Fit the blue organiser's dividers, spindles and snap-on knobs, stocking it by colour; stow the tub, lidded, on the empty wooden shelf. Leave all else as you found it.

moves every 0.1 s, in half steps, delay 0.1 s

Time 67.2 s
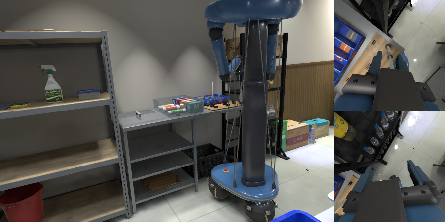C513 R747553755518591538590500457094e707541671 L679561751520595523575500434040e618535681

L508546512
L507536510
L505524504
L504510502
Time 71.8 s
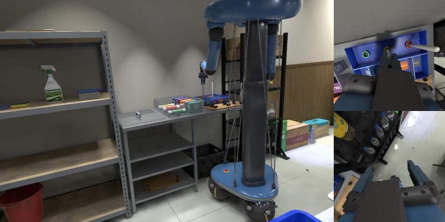C513 R747553755518591538590500457094e707541671 L593564808500595531600500501013e594522711

L500508500
L500508500
L501510498
L500506500
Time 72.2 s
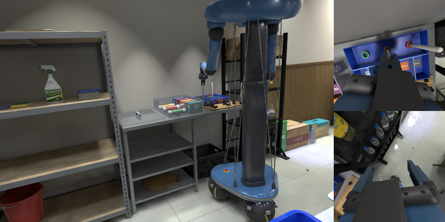C513 R747553755518591538590500457094e707541671 L592566808499595531600500501013e594523710

hold
L500498500
hold
L500500500
L500506500
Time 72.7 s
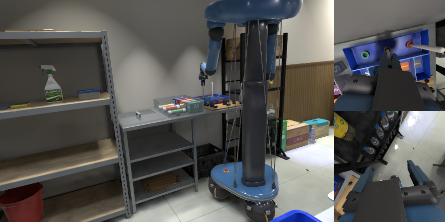C513 R747553755518591538590500457094e707541671 L593567808499595531600500501013e594523710

L500512500
L500516500
L500516500500500500521
hold
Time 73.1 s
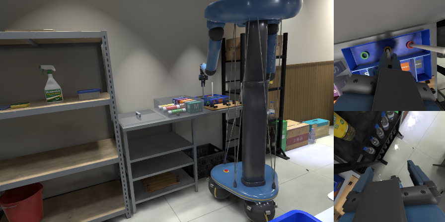C513 R747553755518591538590500457094e707541671 L592569808499595531600500501013e594523710

L500502500
hold
hold
hold
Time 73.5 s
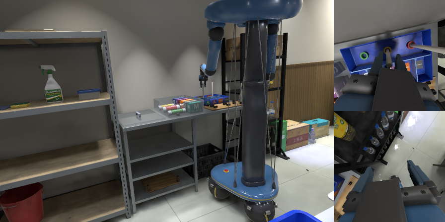C513 R747553755518591538590500457094e707541671 L592571808499595531600500501034e594523710

hold
hold
L500470489
L502442481
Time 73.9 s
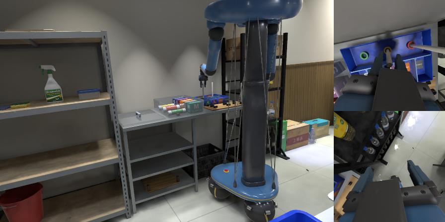C513 R747553755518591538590500457094e707541671 L592571808499595531600500501034e594523710

L502430475
L506430472
L523440462
L544456452500502500503
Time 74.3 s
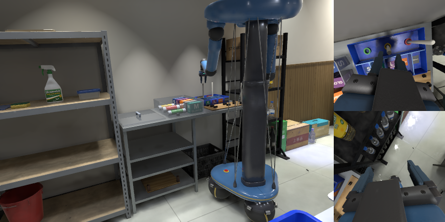C513 R747553755518591538590500457094e707541671 L593557803499595532600500501034e594524708

L564472439500506500500
L580484428501514498504
L588494421503526497500
L587502418505534498505
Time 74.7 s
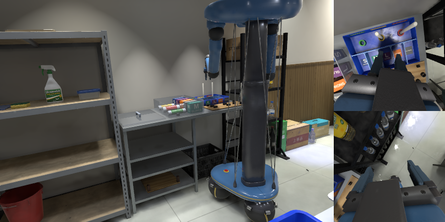C513 R747553755518591538590500457094e707541671 L606549790502595532600500496034e599530700

L584506419505538498500
L584508419505540498500
L582510418505538498500
L582512418504538495500
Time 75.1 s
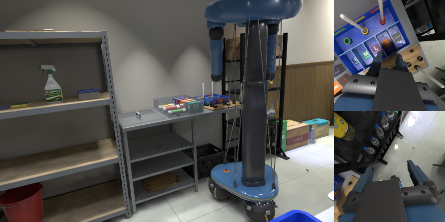C513 R747553755518591538590500457094e707541671 L625550773512593535595499469039e602536685

L584512419504538495500
L584512419506538496500
L586512420505536498500
L585514422503532497500
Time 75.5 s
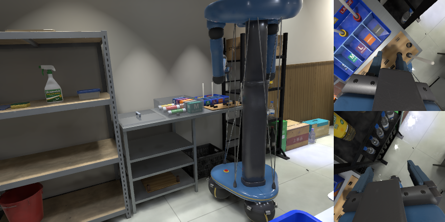C513 R747553755518591538590500457094e707541671 L644552755524591534583499444039e602540672

L586514425503520497500
L584512430501510498500
L575510444
L557508460
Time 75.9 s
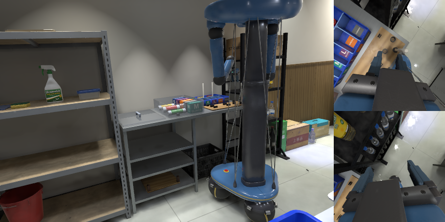C513 R747553755518591538590500457094e707541671 L663555738530590532572500431039e602541664

L531504479
L510502493
hold
L499500502500500500500
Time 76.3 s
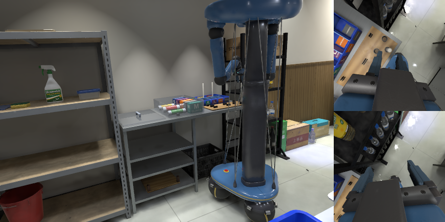C513 R747553755518591538590500457094e707541671 L671556733530590532572500431039e604541664

hold
L502502501
L506520507
L511538514
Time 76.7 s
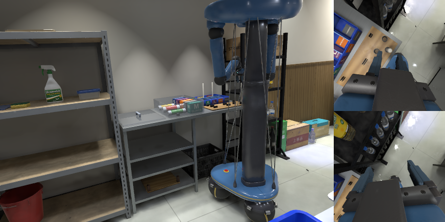C513 R747553755518591538590500457094e707541671 L671557733530590532572500431039e604541664

L514546517
L515544515
L512534512
L508522508
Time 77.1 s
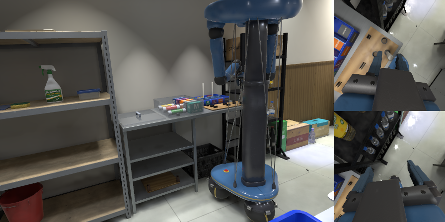C513 R747553755518591538590500457094e707541671 L674567737530590531572500431039e604541664

hold
hold
L500500500500500500461
hold
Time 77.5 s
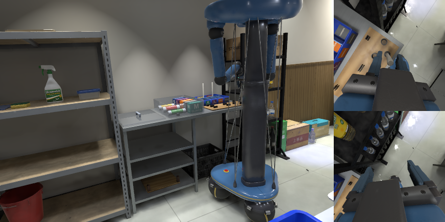C513 R747553755518591538590500457094e707541671 L675569738530590532572500431039e604541664

hold
hold
hold
hold
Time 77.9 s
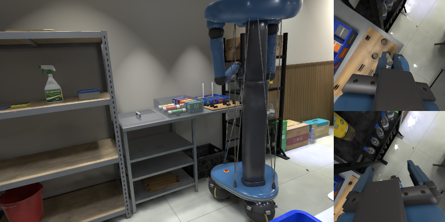C513 R747553755518591538590500457094e707541671 L675569738530590531572500431018e604541664

hold
hold
L500474500
L497450501
L488440508501498498500
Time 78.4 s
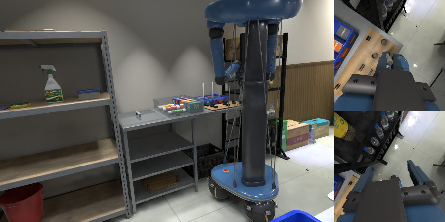C513 R747553755518591538590500457094e707541671 L675565738530590532572500431017e605541665

L470442517501494498500
L439446534503486499500
L413454549505478498500
L399464556506472496500
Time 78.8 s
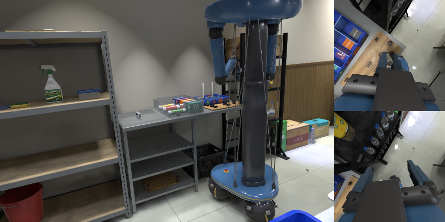C513 R748553755518591538590500457094e707541671 L665553743529589535577500436017e606540667

L393472558505470498500
L393480559505470498500
L392486561505470498500
L390490560504470500500
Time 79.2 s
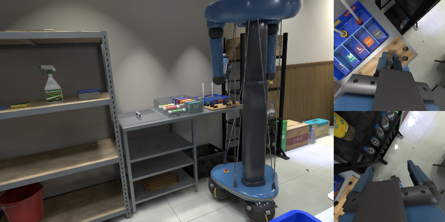C513 R747553755518591538590500457094e707541671 L642548756523587544589500454017e602541668

L390492560504472502500
L391496559502472501500
L389500558502472501500
L389502558499472502500
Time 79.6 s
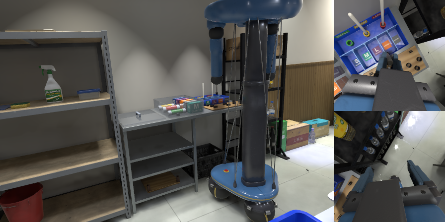C513 R747553755518591538590500457094e707541671 L617546768513586550597500474017e599540673

L391504559497470501500
L391508559496470500500
L390514556496470500500
L392518555495470502500
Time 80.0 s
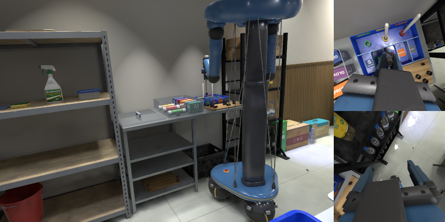C513 R747553755518591538590500457094e707541671 L593547781502587549600500496017e595538682

L392524555493470501500
L398534553494472499500
L409544547496478500500
L438550531497486501500
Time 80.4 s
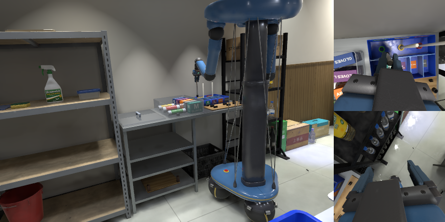C513 R747553755518591538590500457094e707541671 L570554792493590544599500517017e588533693

L469548515500492500500
L489532504
hold
hold
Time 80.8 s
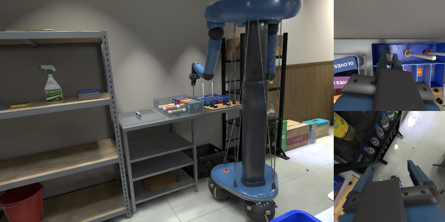C513 R747553755518591538590500457094e707541671 L563562795491590543598500522017e586532695

hold
hold
L500504500499500502500
L498508499
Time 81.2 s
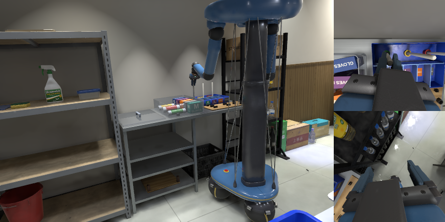C513 R747553755518591538590500457094e707541671 L564562795490590543598500522017e586532695

L498510499
L501510498
L501510498
L500510500
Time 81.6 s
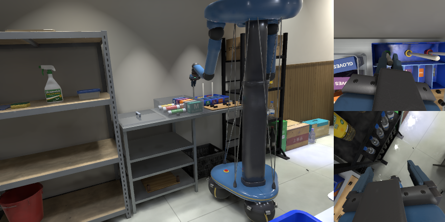C513 R747553755518591538590500457094e707541671 L564565795490590543598501522017e586532695

L500510500
L500508500
L500504500
hold
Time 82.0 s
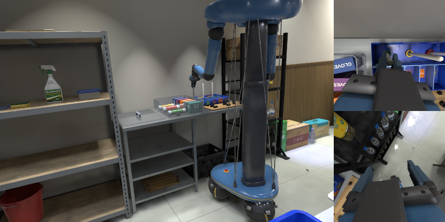C513 R747553755518591538590500457094e707541671 L563567795490590543598501522017e586532694

hold
L500506500
L500514500
L501516498
L500514500500500500517
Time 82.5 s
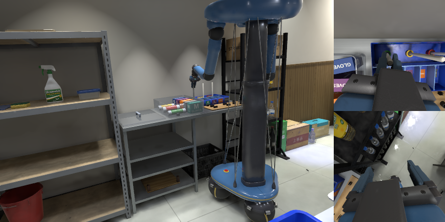C513 R747553755518591538590500457094e707541671 L563569795490590543598501522017e586533694

L500510500
hold
hold
hold
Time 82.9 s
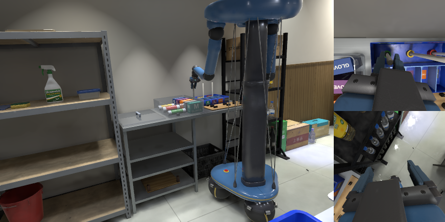C513 R747553755518591538590500457094e707541671 L563571796490590543598501522033e586533694

hold
hold
hold
L502472486
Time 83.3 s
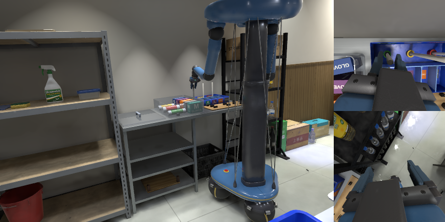C513 R747553755518591538590500457094e707541671 L563571795490590543598501522034e586533694

L506442472
L507432466
L502436461499502502507
L484454447495510506500
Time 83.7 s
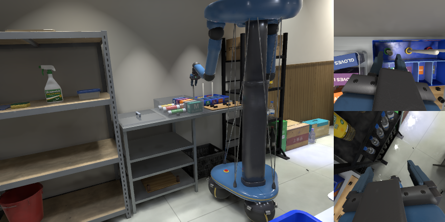C513 R747553755518591538590500457094e707541671 L564561791490590543598501522034e587534691

L466476430488520512515
L451496419482534516500
L439512411476546520508
L433524409473552521500
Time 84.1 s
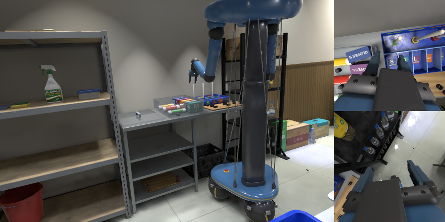C513 R747553755518591538590500457094e707541671 L558554776488592538599510506049e585536685

L431532408472554518509
L431540410474554515500
L428544411473556512506
L430548412473556507500
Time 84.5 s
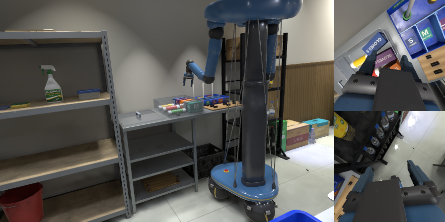C513 R747553755518591538590500457094e707541671 L541562754488597522589520458072e582539676

L431550414476556505500
L434556418478556501500
L437558421479556497500
L438560424481554494500
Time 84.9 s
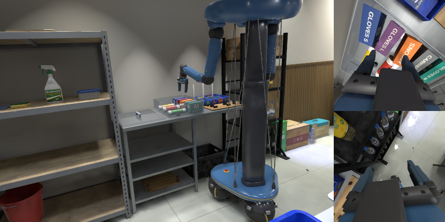C513 R747553755518591538590500457094e707541671 L527574735493599509562511422072e580539671

L440560427485550493500
L451552439492530494500
L463542455495510498500
L480522476
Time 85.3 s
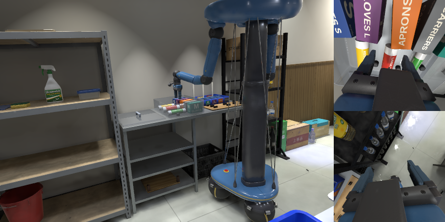C513 R747553755518591538590500457094e707541671 L515586720500600501538501407072e576539670

L492506492
hold
L502498501500500500500
L500502500
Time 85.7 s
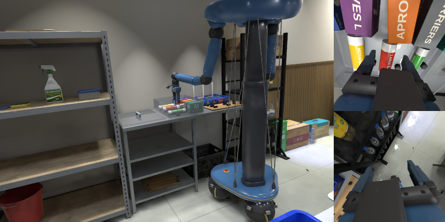C513 R747553755518591538590500457094e707541671 L513588718500600500537500407072e576539669

L498522499
L498542499
L498552499
L498554499
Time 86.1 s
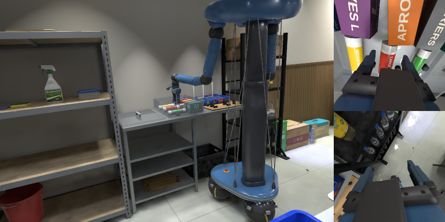C513 R747553755518591538590500457094e707541671 L513595718500600500537500407072e576539669

L500554500
L500550500
L500538500
L500522500
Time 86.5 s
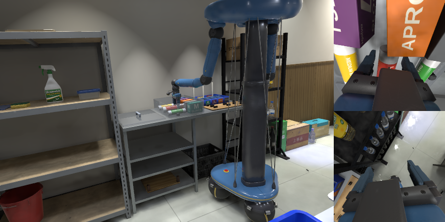C513 R747553755518591538590500457094e707541671 L513605718500600500537500407072e575539669

L500510500
hold
hold
L500498500500500500474
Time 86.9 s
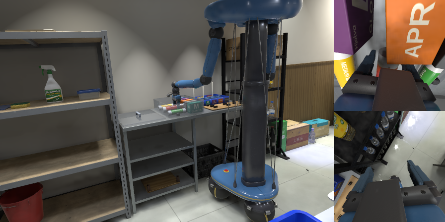C513 R747553755518591538590500457094e707541671 L513608718500600500537500407072e575538670

hold
hold
L500500500
hold
hold
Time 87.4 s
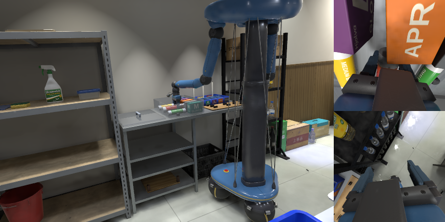C513 R747553755518591538590500457094e707541671 L513608718500600500537500407054e575538670

hold
hold
L500476500
L500452500
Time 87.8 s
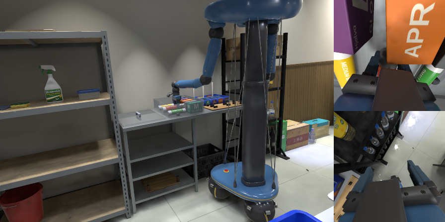C513 R747553755518591538590500457094e707541671 L513606718500600500537500407049e575539669

L500442500
L501440498
L500434500
L501426503501498503500
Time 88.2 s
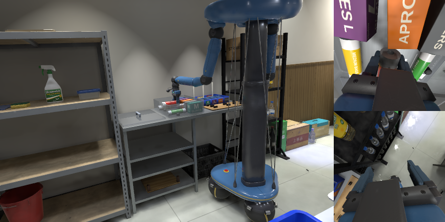C513 R747553755518591538590500457094e707541671 L513595718500600500537500407049e576539669

L503410512508490508500
L509396524514482513500
L520394538522472519500
L534400552530466522500
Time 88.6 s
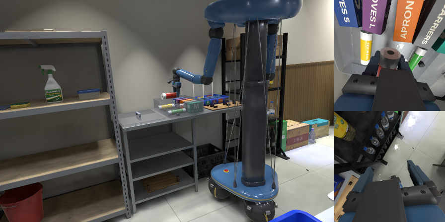C513 R747553755518591538590500457094e707541671 L514574722492599508546511412049e577539669

L548410565537468521500
L558422572543472517500
L565430575546474510500
L571436576549478504500
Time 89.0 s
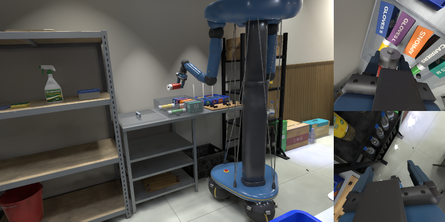C513 R747553755518591538590500457094e707541671 L525555737473591531562541433049e585541666

L578440576551482499500
L580442575553484493500
L583442574553488489500
L587444576553490484500
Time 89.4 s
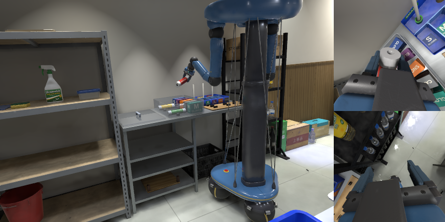C513 R747553755518591538590500457094e707541671 L545540756469571563572561466049e593542658

L588448577554494478500
L591454576552498473500
L593456576550500467500
L594458575549502465500
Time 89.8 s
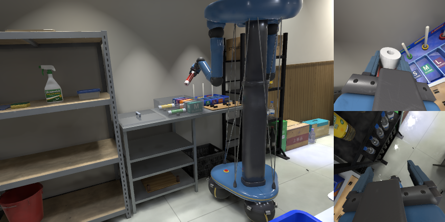C513 R747553755518591538590500457094e707541671 L562531770477550583583555490049e594542655

L594460575546506461500
L596464575544508460500
L596468575541510457500
L594470575539512456500
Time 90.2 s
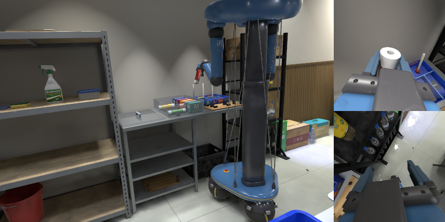C513 R747553755518591538590500457094e707541671 L583522787491523597595530501049e594542657

L593474576532514462500
L593480576523516469500
L592486578513516480500
L589492579507516490500
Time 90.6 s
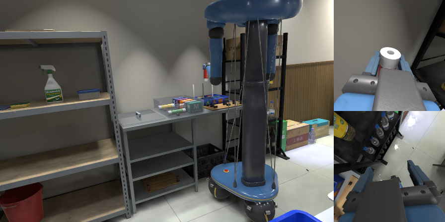C513 R747553755518591538590500457094e707541671 L603517804505502600600503495049e595541667

L582500576502514496500
L570508568500512500500
L545520546
L520530524
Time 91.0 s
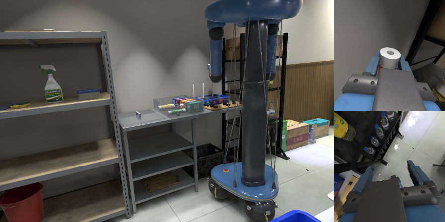C513 R747553755518591538590500457094e707541671 L620517819515500599599500485049e599537683

L505524509500502500500
hold
hold
hold
